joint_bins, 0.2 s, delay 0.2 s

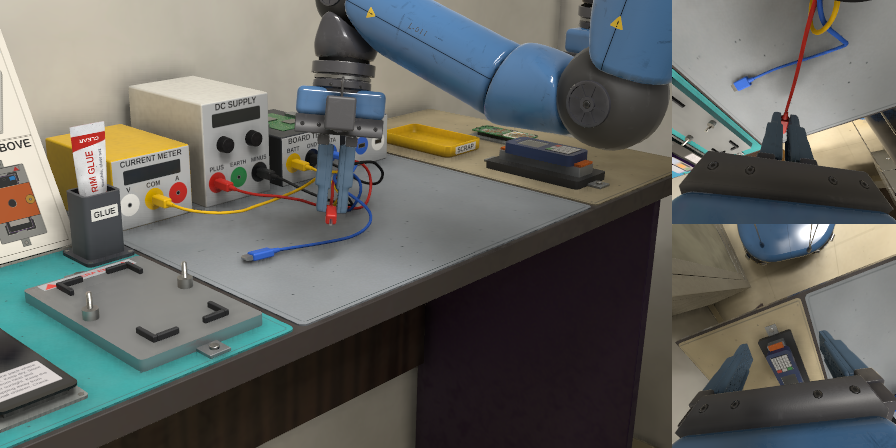R joints -19 9 106 0 -115 19, 452 -86 102, 0 0 -100, 0 100 0, 94. L joints 14 8 101 -15 -113 126, 434 358 72, -15 21 -97, -57 -82 -9, 11. Torso joints 792. Base. Camera -398 921 400, 78 -53 -33, -56 -83 0

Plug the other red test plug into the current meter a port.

128 128 128 128 128 128 255 127 133 121 124 141 72 0 128 128 128 128
